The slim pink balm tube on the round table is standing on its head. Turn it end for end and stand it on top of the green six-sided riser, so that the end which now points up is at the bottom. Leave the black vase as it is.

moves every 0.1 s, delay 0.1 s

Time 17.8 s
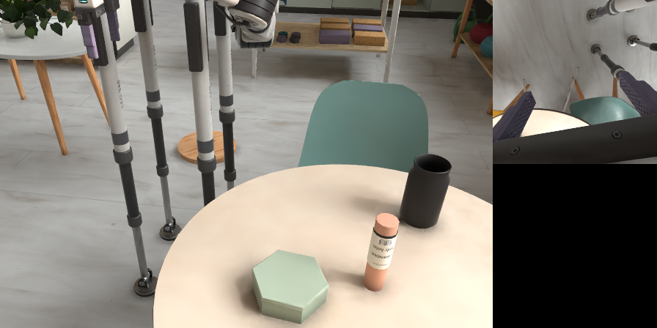C534 R411584496500600500514500599110e496554485

hold
R501500499502499501500
R503500498505498502500
R505501495511496504500
R507501492518493507500
R509500489524490510500
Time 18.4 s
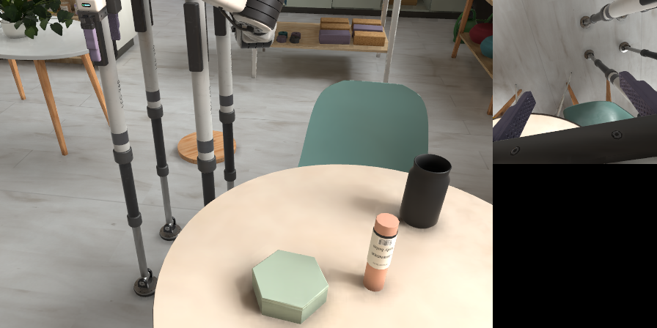C534 R413585494494599515509486599110e500559483

R510498487528488513500
R510497486529486515500
R510496485530485515500
R511495483529484516500
R511494481528484516500
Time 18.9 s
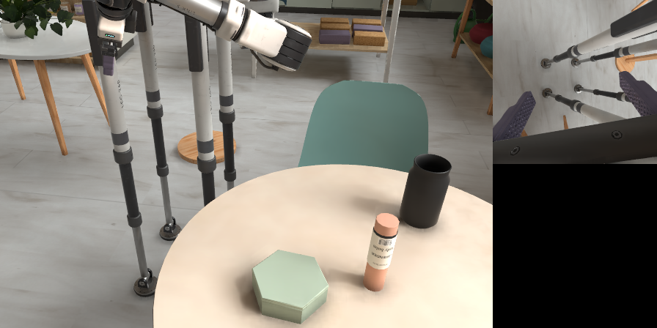C534 R418583487463575554496440580110e516581479

R511493479526482516500
R511493478526481516500
R512492476524479516500
R513492474523477516500
R513492471521475515500
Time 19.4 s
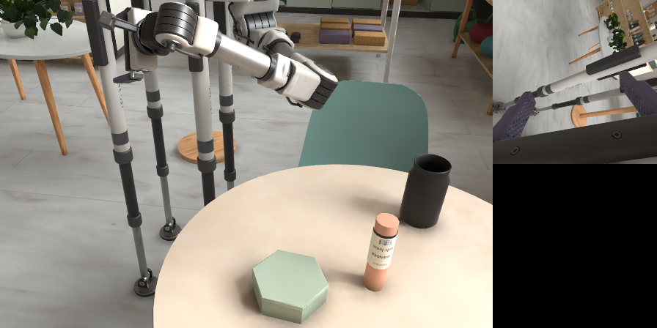C534 R424579475426533558495411544110e533604485

R515493468519474515500e530543524
R516494466517472513500e530539527
R518496464515470512500
R521499462512468510500
R525502460510467509500
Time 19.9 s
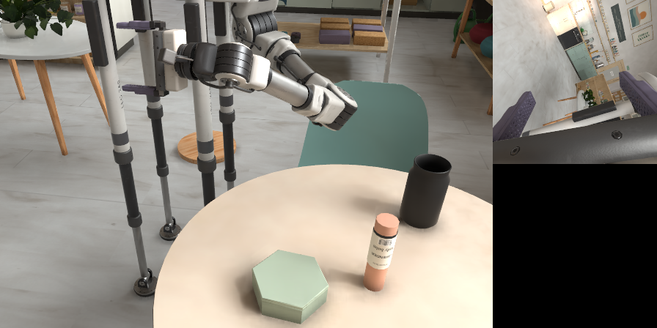C534 R432577458402501518502401516110e548622498

R530504459506466508500
R534508458503466507500
R541512459498467505500
R546515461494468503500
R549518467491470500500
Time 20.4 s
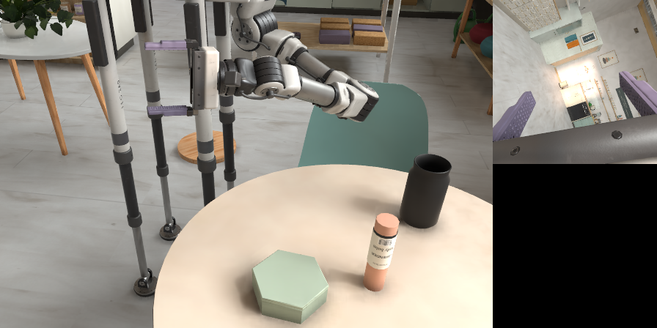C534 R451581437408489461504401516110e566622517

R548520472490474497500
R548522475489477494500
R551525476488478491500
R556528477487477488500
R560530478487477485500e508435517
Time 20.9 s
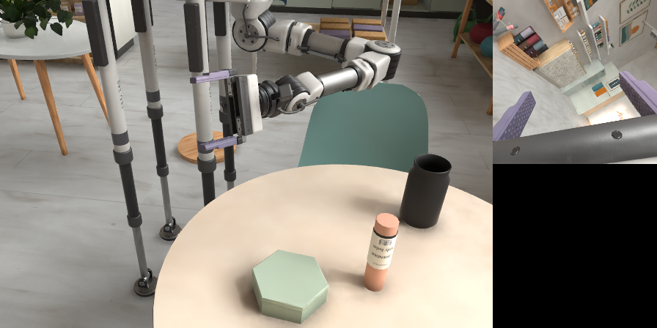C534 R477593424430487429483408534110e580594532

R560530479488478483500e503457513
R559530481489479481500e501469510
R558530483490480479500e499476506
R557530484491480477500e496478500
R556530485492480476500e496480498
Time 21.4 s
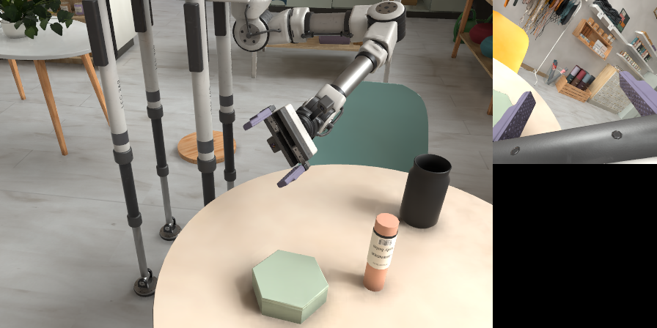C534 R507609415456491411440429537110e580578536

R555529486494480475500e494482494
R555528487495480474500e493484491
R555528488497480473500e494490491
R553527489498481473500e498501494
R550524490500482475500e499506494
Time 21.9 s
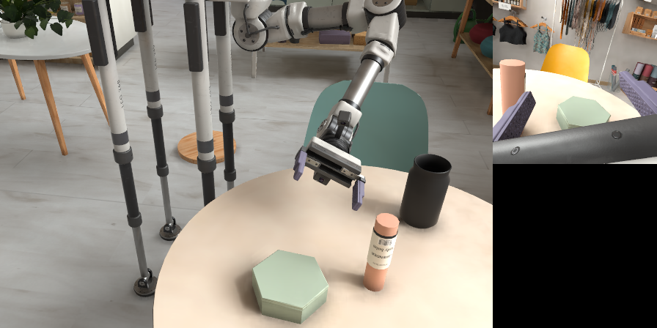C534 R535623409486497401407468515110e578573533

R544521492501484477500e500510495
R536517494502487481500
R527513496502490485500
R518508497501493490500e498501495
R510505498501495494500e501506499
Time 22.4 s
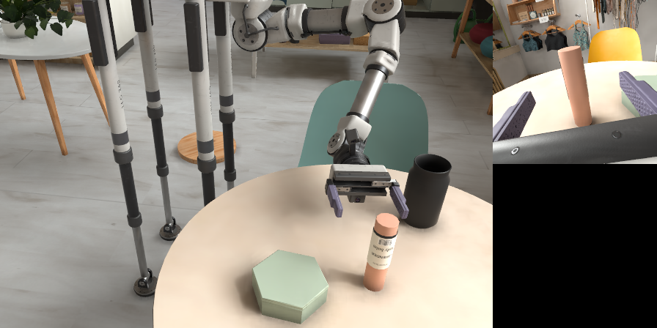C534 R552631406506500400400498494110e577575530

R505502499e502504502
R502500500e501500502
Re500498501
hold
R499502497
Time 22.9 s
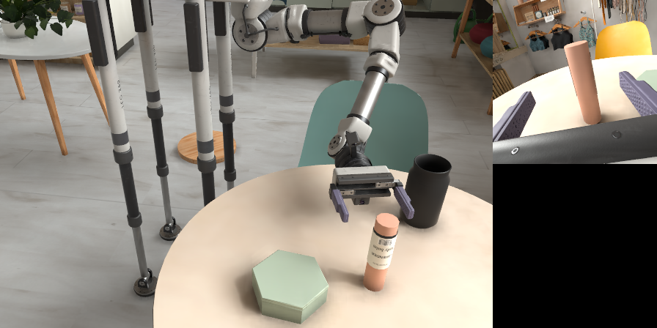C534 R553632406508500400400500492110e577576531

R497510488
R496518477
R496520466
R498517461500500500460e486523470
R499511462500500500460e485518472
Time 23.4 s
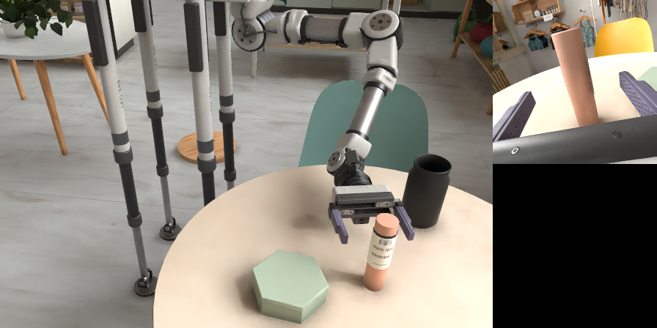C534 R552639394508500400400500492110e574586521

R501506467500500500460e486512477
R501502477
R501501486500500500460
R500500494500500501460
R500500498500500501464
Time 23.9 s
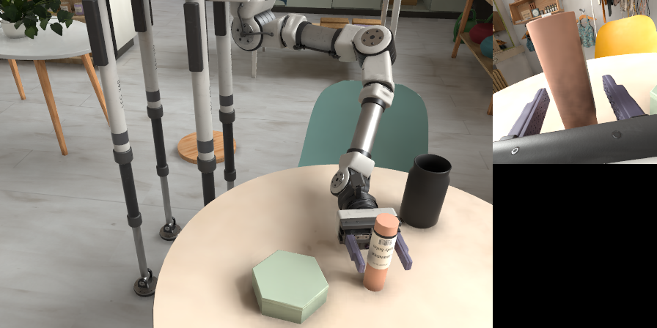C534 R552641383508500400400500492056e569590513

R500500500500500500500
hold
hold
hold
R500496500500500500496
R499491500500500499500
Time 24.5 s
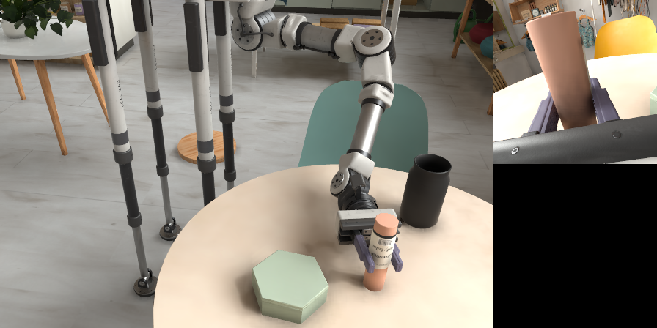C534 R552641383508500400400500492037e569590513

R497482500500501496500
R494476500501502491500
R491471499501504482500
R486471499501506473500e497475501
R483473498500507463500e499483503
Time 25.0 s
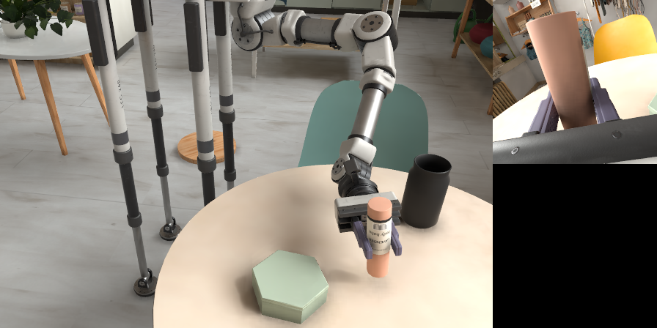C534 R548629383503500400403523497037e568579514

R481476498499509457500e500487504
R478480498498510453500e500489504
R476483498496510452500e499491502
R474487498494510452500e498495499
R474489498493510452500e497496497
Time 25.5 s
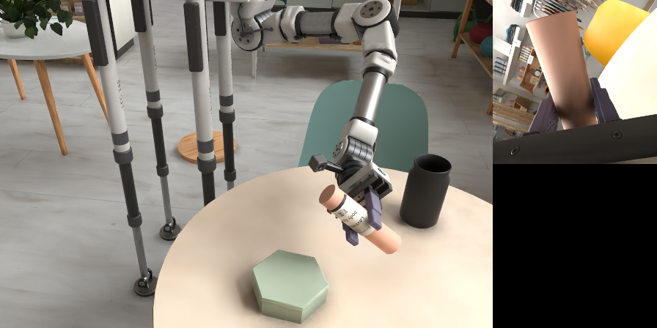C534 R537619381486499401450586507037e568574515

R473492498491510452500e496496496
R473494497489510452500e496499495
R472498497487510453500e495503492
R473500497486510454500e495504492
R473503497484510455500e494505491
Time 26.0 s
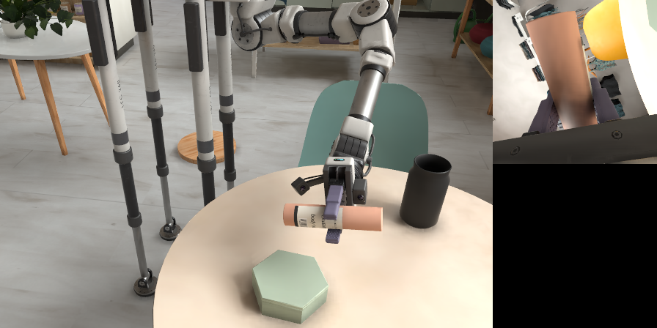C534 R524617380468500405531594489037e565574512

R475504497482510455500e493506489
R476507497480510456500e490503488
R478507497479510457500e491504489
R482508498479509459500e494508491
R486508498480508464500
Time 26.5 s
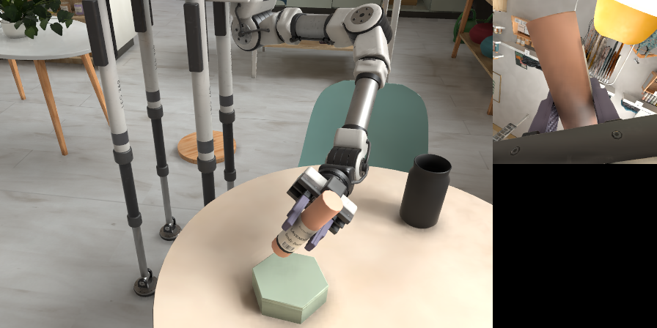C534 R512620379451499413581538454037e562576506

R489507499483507471500
R491505498487505479500e499512496
R495504499492502488500
R498503500497501495500
R499501500
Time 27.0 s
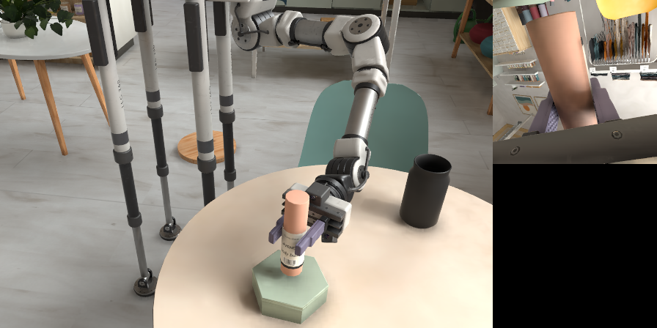C534 R508623378444500417583500444037e561581504

hold
R500500500500500500500
hold
R500500500
R500504500
R500509500
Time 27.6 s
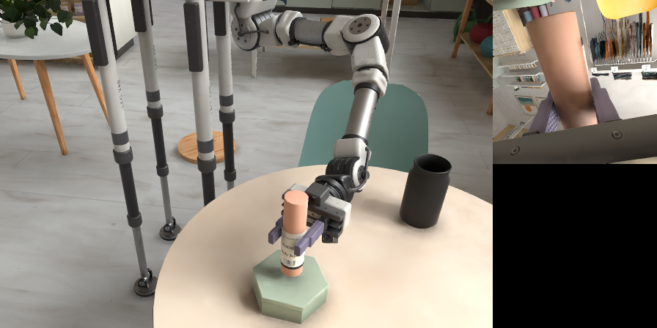C534 R508624378444500417583500444037e560581504

R500511500
R500510500
R500507500
R500504500
hold
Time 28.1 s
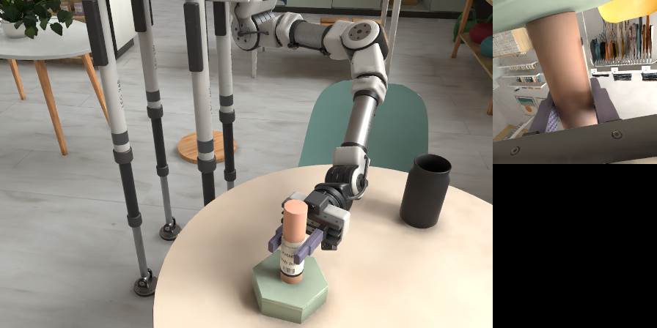C534 R508628378444500417583500444037e560584504

hold
R500501500500500500518
hold
hold
hold
hold
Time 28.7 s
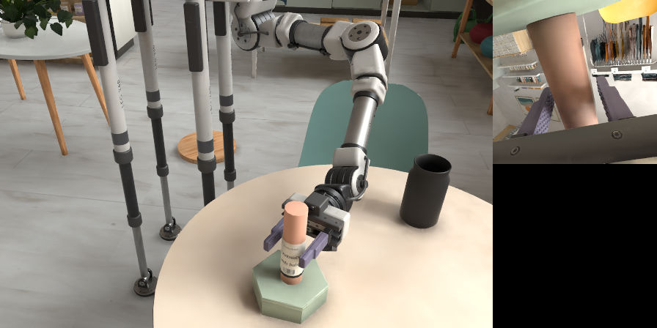C534 R508628378444500417583500444055e560584503

hold
R502499503500500500540
R505499507500500500540
R511496516500500500540
R518493526500500500526
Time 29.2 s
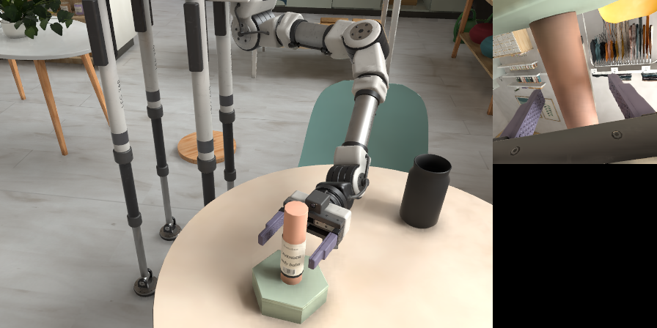C534 R510628381444500417583500444095e563583506

R523487534
R525481537
R524476536e522480539
R520472531e519483538
R515474522e513488529
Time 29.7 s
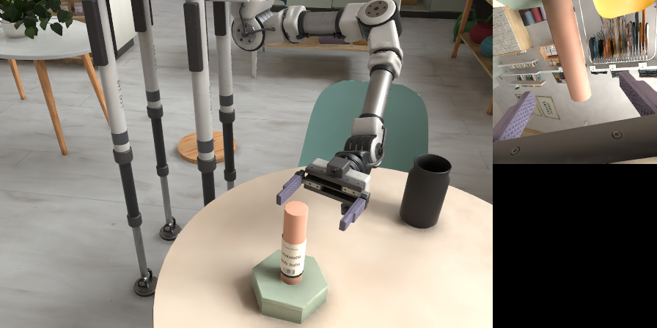C534 R522618398444500417583500444110e574574524

R508481513e508492520
R504489506
R502495502
hold
R500500500
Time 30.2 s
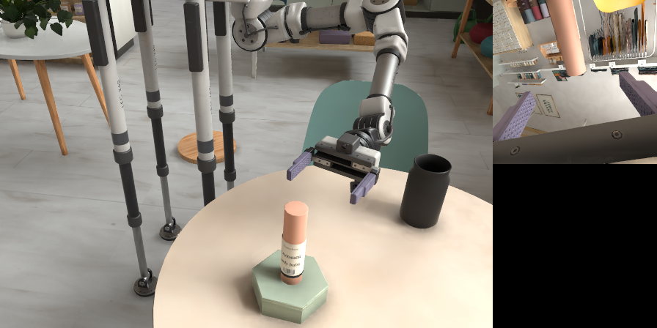C534 R524612402444500417583500444110e576571529

hold
hold
hold
hold
hold
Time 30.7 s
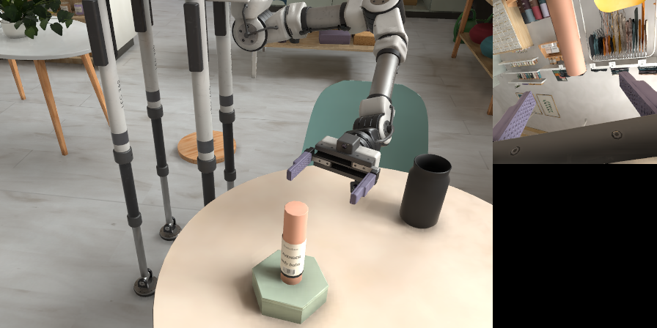C534 R524612402444500417583500444110e576571529

hold
hold
hold
hold
hold
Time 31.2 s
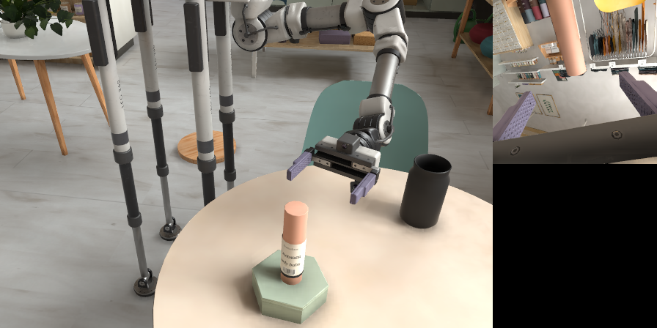C534 R524612402444500417583500444110e576571529

done
